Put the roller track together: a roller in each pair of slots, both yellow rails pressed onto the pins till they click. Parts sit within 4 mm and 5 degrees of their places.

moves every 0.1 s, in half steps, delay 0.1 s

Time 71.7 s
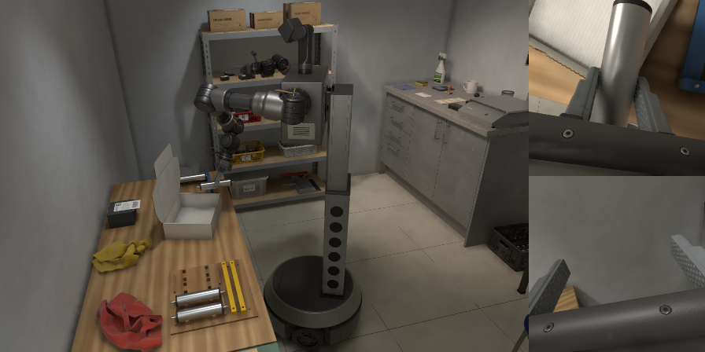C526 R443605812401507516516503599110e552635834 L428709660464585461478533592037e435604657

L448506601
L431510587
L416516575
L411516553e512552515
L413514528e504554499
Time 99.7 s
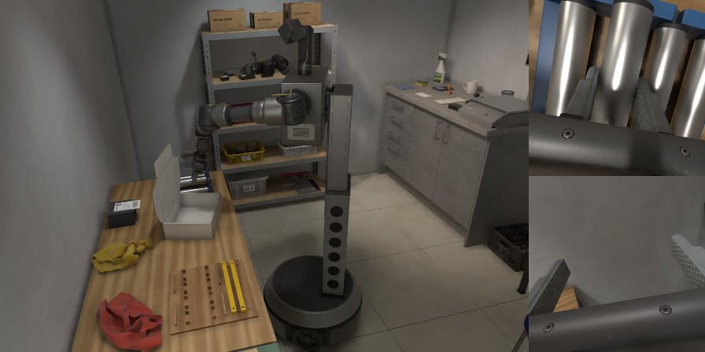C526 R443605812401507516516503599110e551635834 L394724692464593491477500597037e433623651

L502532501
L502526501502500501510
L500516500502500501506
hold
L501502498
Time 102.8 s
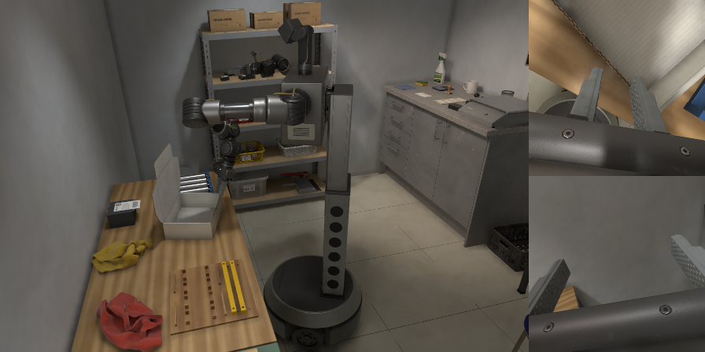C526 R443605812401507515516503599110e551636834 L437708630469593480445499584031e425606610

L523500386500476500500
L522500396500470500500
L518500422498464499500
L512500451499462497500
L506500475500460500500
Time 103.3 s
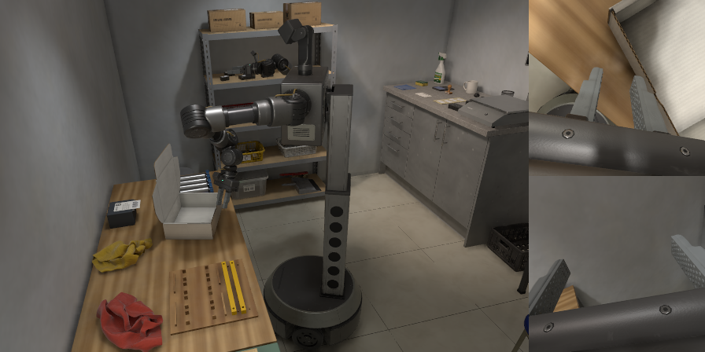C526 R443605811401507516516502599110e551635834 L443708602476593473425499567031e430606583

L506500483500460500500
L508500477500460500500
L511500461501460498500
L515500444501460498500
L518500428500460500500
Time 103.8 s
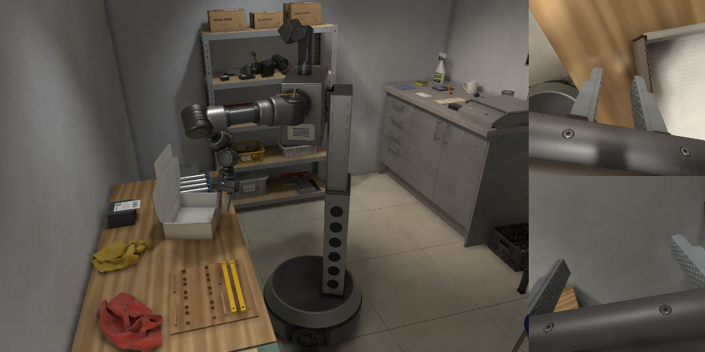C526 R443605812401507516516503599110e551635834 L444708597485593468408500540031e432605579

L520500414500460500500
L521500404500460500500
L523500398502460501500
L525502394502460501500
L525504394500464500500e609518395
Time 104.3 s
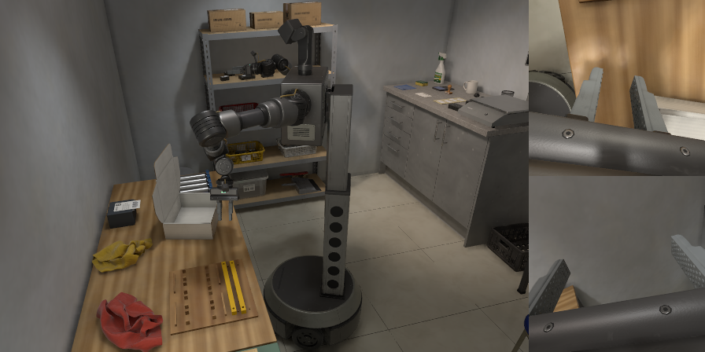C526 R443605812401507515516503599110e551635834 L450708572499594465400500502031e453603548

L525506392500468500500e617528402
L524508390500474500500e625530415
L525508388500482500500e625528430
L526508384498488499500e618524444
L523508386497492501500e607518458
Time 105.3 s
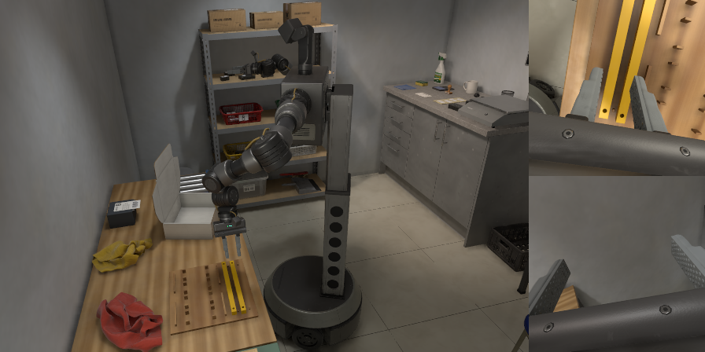C526 R443605811401507516516503599110e551636834 L461713522508594467403500476031e500612523

Le505500497
hold
hold
L499498502
L501510498500500500489
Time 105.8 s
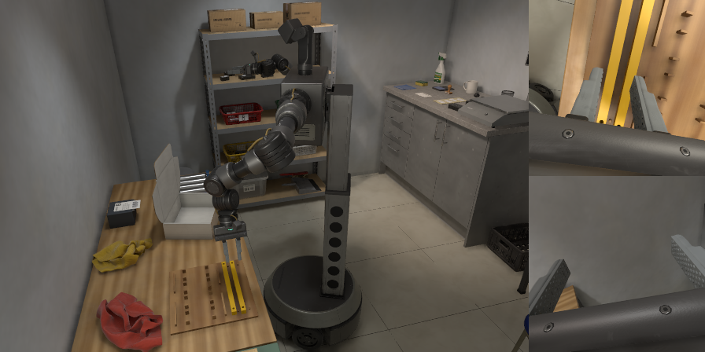C526 R443605811401507516516503599110e551635834 L461713519508594466403500477031e500612523

L504532489
L504554480
L506570475
L506568475
L506556481
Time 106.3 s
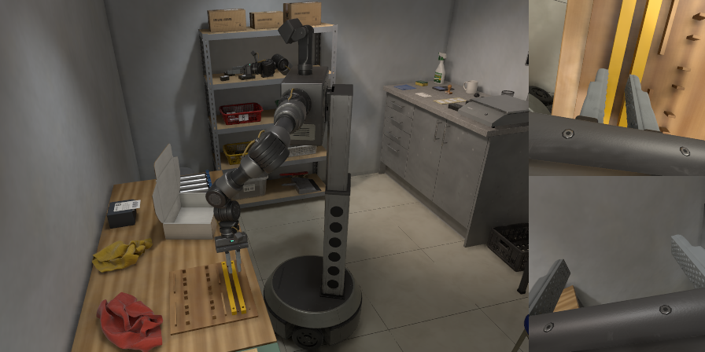C526 R443605811401507516516503599110e551635834 L462726515508594466403500477020e494613525

L504540487
L503528491
L503522491e494510504
L500520494e497512503
L502516494
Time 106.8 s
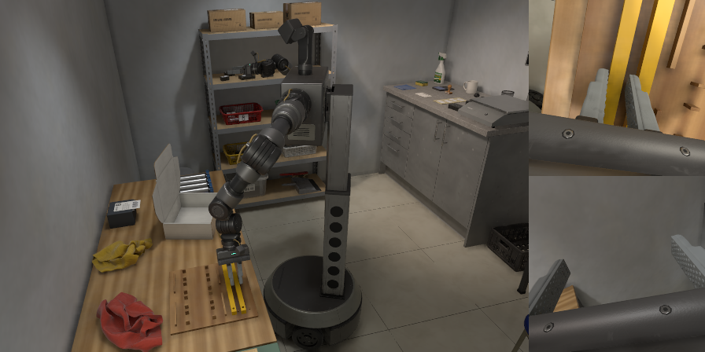C526 R443605811401507516516503599110e551635834 L463734512508594466403500477020e490616526

hold
hold
hold
L502500501500500500480
hold
hold
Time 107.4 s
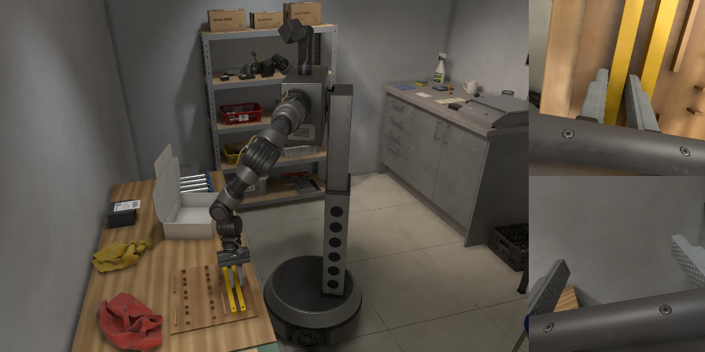C526 R443605811401507516516503599110e551635834 L463735512508594466403500477016e489617526

hold
hold
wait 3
L500480500
L500458500
L499430504
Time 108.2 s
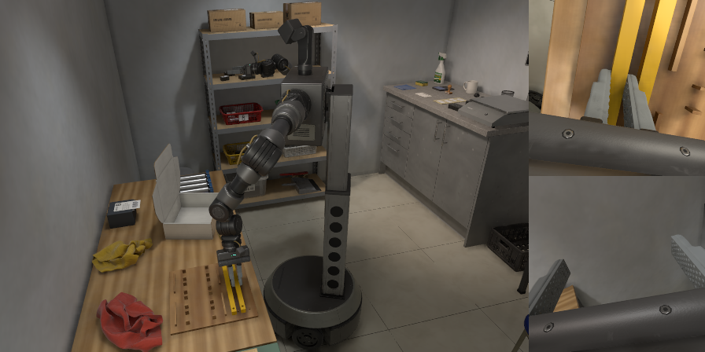C526 R443605811401507516516503599110e551635834 L463733511508594466403500477015e490616526

L496408513500502500500
L492400531500510500500
L487406551500518500500
L479424569501528498500
L473446580501536498500
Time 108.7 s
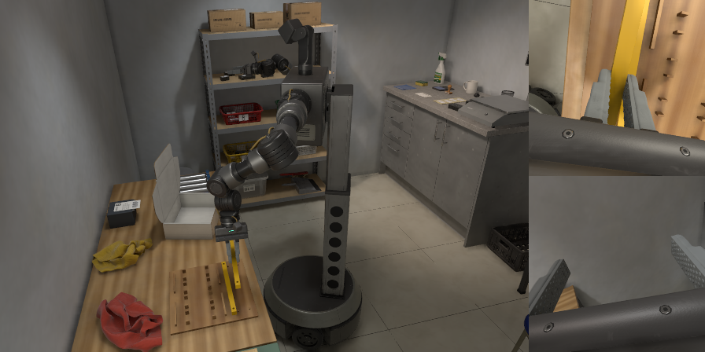C526 R443605811401507516516503599110e551635834 L461711519504594466401499485015e503610522

L474468584501540498500
L474482584500540500500
L477492583500542500500
L477498581500542500500
L476500578500540500500
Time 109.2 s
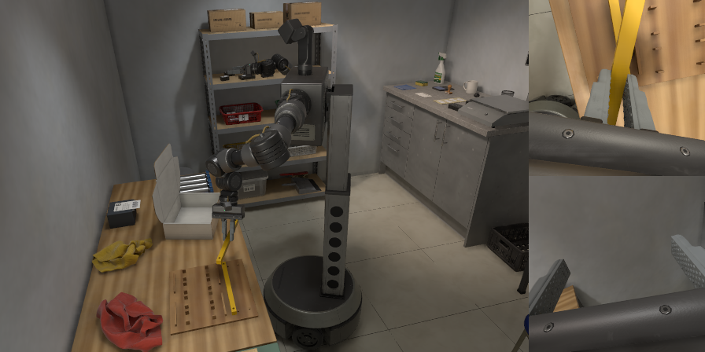C526 R443605811401507516516503599110e551635834 L455704540493594466402500520015e497611524

L477502575500540500500
L477500575500540500500
L480500573500540500500e444506522
L481500570500540500500e446502522
L479500569500540500500
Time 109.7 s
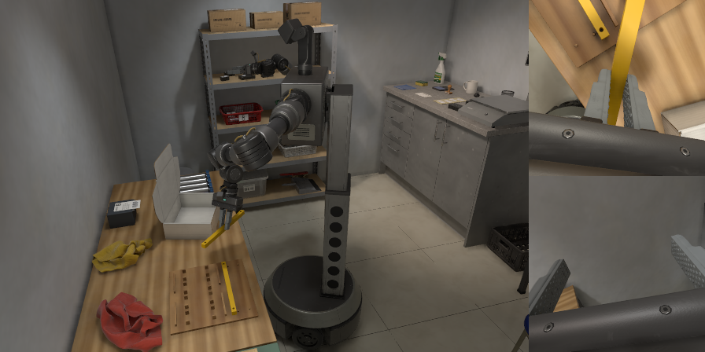C526 R443605811401507516516503599110e551635834 L449704560480594471417500556015e480613529

L481500570500540500500
L481500570503540499500e448494531
L482500568502542501500e447486533
Re502500501 L480498567500542500500e449494534
L482498566500540500500e455502534
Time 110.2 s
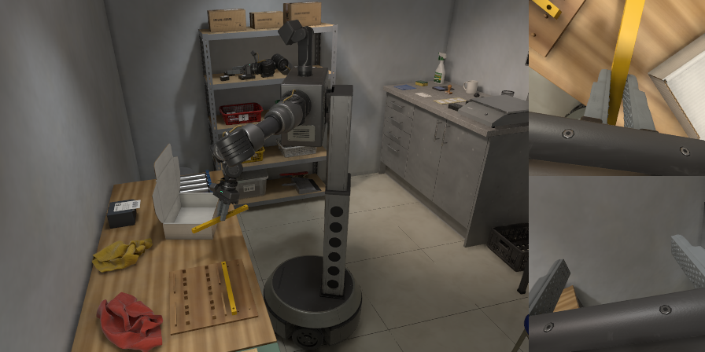C526 R443605811401507516516503599110e551635834 L444705576472594479439500580015e469613535

L484498568500540500500e456504532
L484502566500540500500
L482500566500540500500
L482500566500540500500
L484498568502542501500
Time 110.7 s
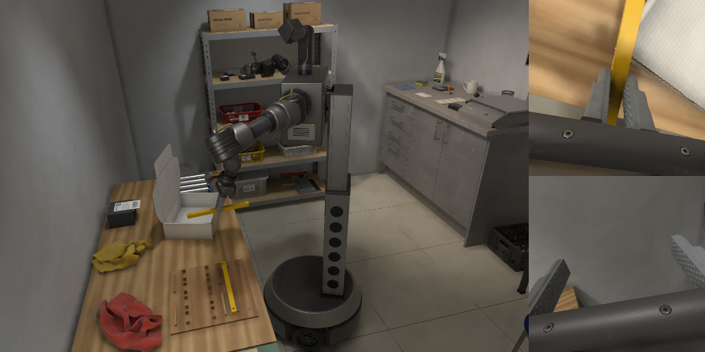C526 R443605811401507516516503599110e551635834 L439705594467594491474500597015e456615546

L484498568502542501500
L484500566500540500500
L484500566500540500500
L484500566500540500500
L484498566502540501500
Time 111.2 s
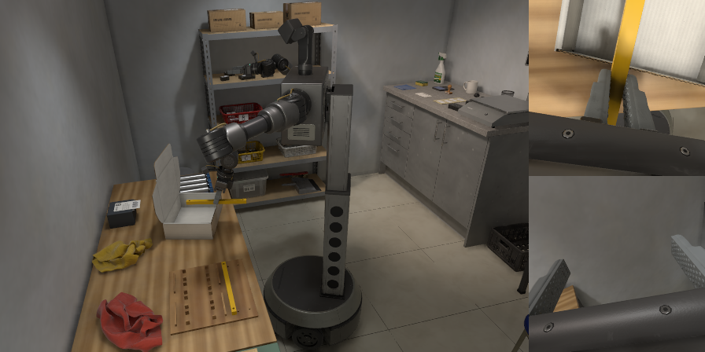C526 R443605811401507516516503599110e552635834 L436705610466594502506500600015e450616552

L486498567502540501500e478502528
L486498567500540500500
L486500569500540500500
L485498571500540500500
L485500571502540501500
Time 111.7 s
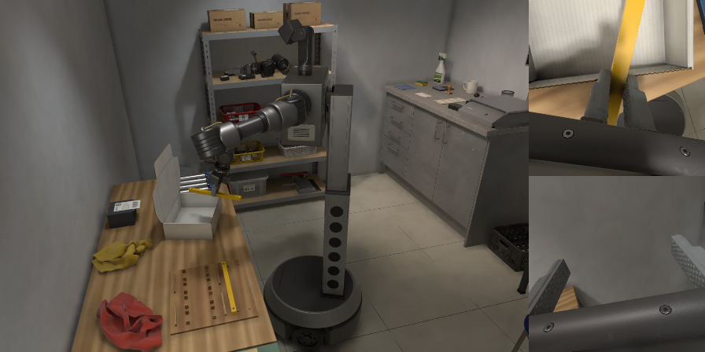C526 R443605811401507516516503599110e552635834 L431705629469594515544500590015e442618562

L485498571502540501500
L485500571500540500500
L484498573500540500500
L483500577500540500500
L485498577502540501500
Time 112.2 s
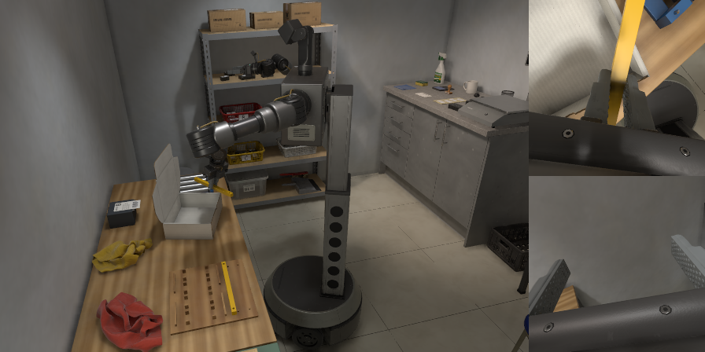C526 R443605811401507516516503599110e552635834 L428705645475594524570500571015e437620570

L484500579502540501500
L484498581500540500500
L482500585500540500500
L480500592500540500500
L478502598502540501500
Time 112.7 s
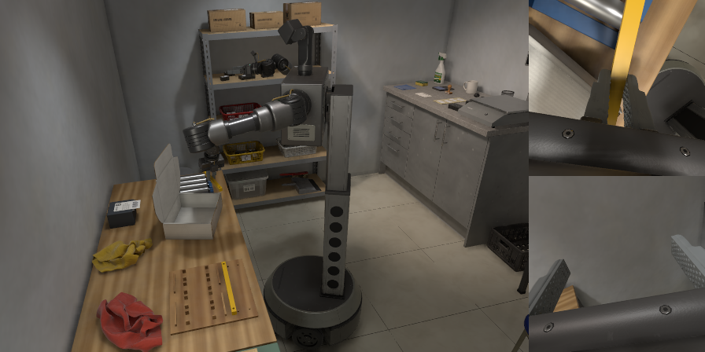C526 R443605811401507516516503599110e552635834 L423705666486594531591500542015e431621584

L476504604502530501500
L475506606500520500500
L477508600
L478512592
L484516568
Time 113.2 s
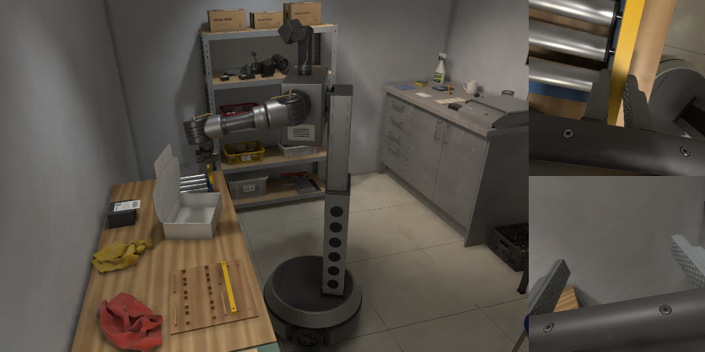C526 R443605812402507516516503599110e552635834 L417706692493594533597499523015e426623608

L489514547501500503500
L493508521
hold
hold
L501500498
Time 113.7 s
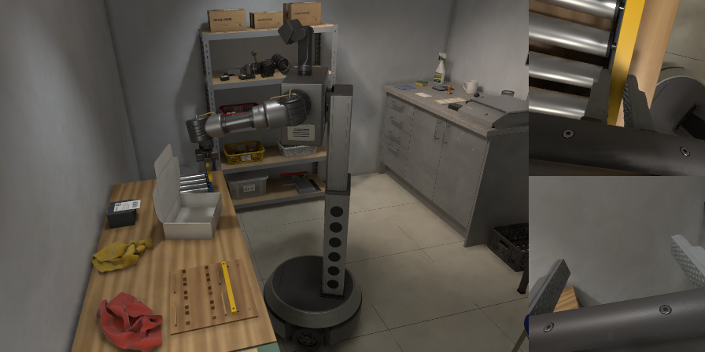C526 R443605811401507516516503599110e552635834 L415709701492594534597500523015e426625619

hold
L500510506
L497530514
L496548518
L496554518
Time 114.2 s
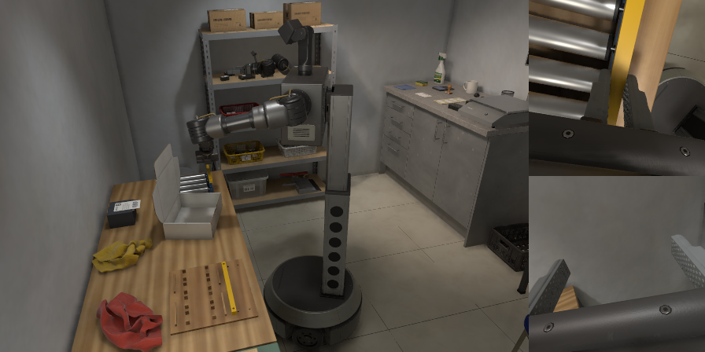C526 R443605811401507516516503599110e552635834 L415713702492594534597500523015e427627621

L498550512500500500500
L500538506
L500528500
L501524498
L501518498
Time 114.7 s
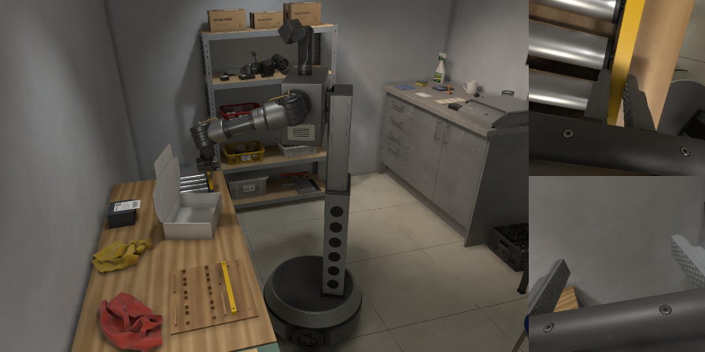C526 R443605811401507516516503599110e552635834 L414724705492594534597500523015e429635625

hold
hold
hold
L500514500
L500522500
hold
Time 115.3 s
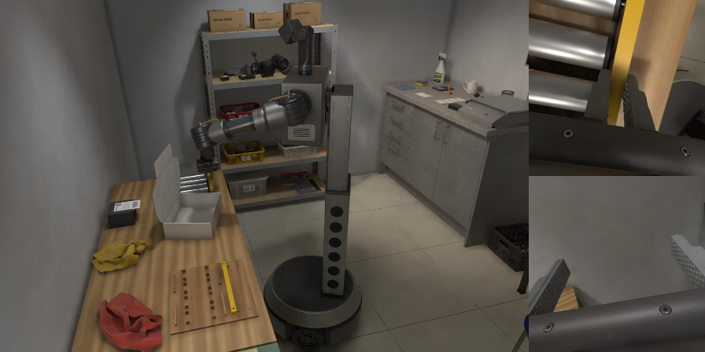C526 R443605811401507516516503599110e552635834 L414724705492594534597500523015e429636625

L501522498
hold
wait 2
L501512498
L501504498
L500500500
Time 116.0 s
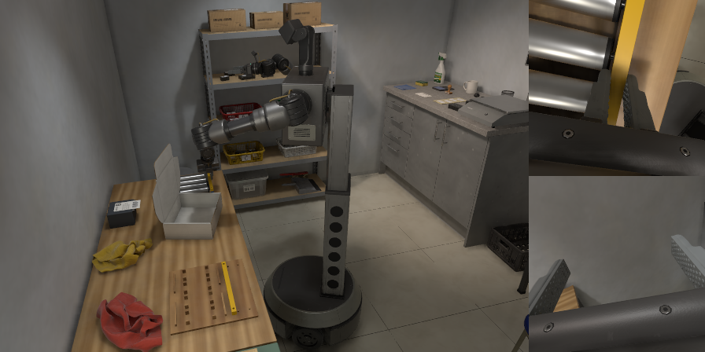C526 R444605811401507516516503599110e552635834 L414725705492594534597500523015e429636625

L500496500
hold
hold
hold
L500496500498500499512
hold
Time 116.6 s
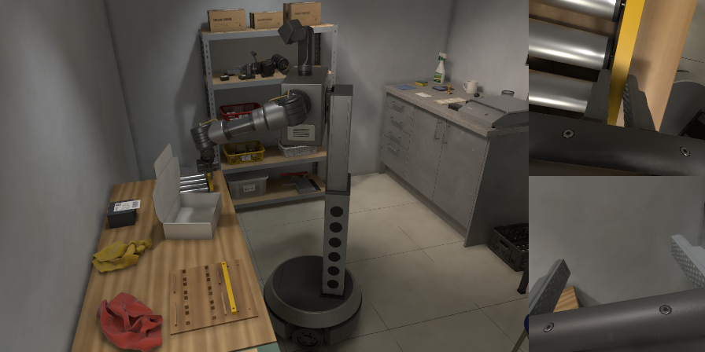C526 R443605811401507516516503599110e552635834 L414725705492594534597500523015e429636625

hold
L501500498
L501490498e498486499
L501472498
L502450488
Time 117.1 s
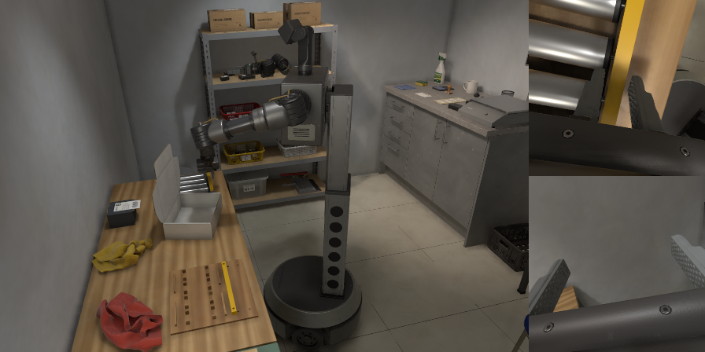C526 R443605812401507516516503599110e551635834 L414723705492594533597500523027e429633625

L506432470
L511432442500494500500
L518450415501486498500
L519472399501474498503
L519488399500466500500
